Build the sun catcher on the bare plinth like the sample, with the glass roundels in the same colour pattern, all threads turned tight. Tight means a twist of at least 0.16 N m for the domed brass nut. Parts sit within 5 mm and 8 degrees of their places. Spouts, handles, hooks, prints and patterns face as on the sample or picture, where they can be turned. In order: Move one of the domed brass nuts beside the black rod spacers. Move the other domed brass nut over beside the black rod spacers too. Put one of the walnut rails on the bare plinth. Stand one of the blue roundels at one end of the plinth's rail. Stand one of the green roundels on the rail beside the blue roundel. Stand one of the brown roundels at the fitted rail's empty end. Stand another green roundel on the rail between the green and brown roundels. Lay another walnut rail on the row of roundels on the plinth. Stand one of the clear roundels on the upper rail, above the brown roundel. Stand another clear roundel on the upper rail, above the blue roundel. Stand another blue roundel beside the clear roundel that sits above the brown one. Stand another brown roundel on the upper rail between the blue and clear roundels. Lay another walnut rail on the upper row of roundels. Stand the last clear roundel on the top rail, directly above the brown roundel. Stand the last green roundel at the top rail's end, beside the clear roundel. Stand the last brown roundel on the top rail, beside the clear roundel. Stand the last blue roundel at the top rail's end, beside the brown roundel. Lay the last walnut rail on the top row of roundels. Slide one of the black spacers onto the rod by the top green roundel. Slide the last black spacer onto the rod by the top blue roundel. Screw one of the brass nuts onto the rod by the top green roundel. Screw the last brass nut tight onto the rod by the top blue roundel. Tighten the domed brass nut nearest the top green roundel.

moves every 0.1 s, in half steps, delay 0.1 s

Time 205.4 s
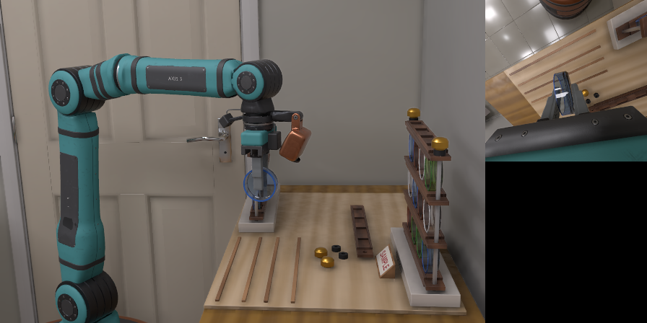C514 R504593593500600499540501592022

R441422658502544499500
R449424660500544500500
R458424662500544500500
R468424664503544500500
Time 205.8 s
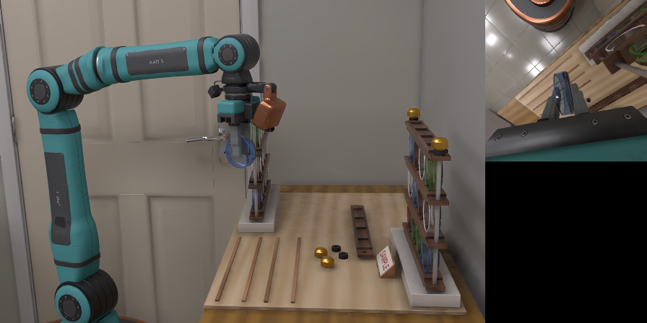C514 R495581618501600499561500579022

R480424664503544500500
R492424664503544500500
R505428664503544500500
R517432665503546500500
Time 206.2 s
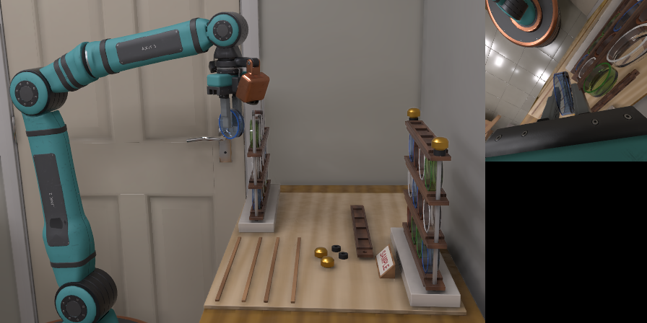C514 R492569645500600499579500561022

R527438666503548500500
R539444667502552501500
R551454666502556501500
R563466667502560501500
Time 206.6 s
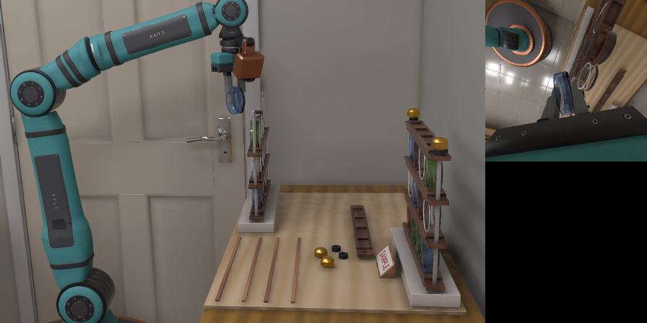C514 R497559671500600499593500538022

R569488663502562501500
R575518654502562499500
R567554629502554498500
R551590592502540500500
